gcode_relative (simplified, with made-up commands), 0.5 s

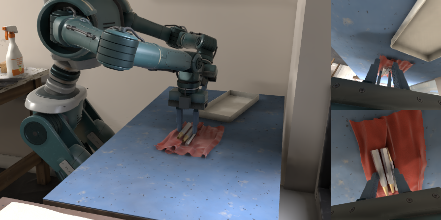R 407 -202 32, 0 0 -100, 98 -19 0, 37. L 418 -7 75, -12 -57 -81, 98 -19 -1, 30. Base. Camera 502 -1342 475, -13 94 -32, 99 15 1

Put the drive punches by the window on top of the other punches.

T1 G91 G1 X-3.7 Y0.7 Z0.2 A0.0 B0.0 C0.0 S46.8
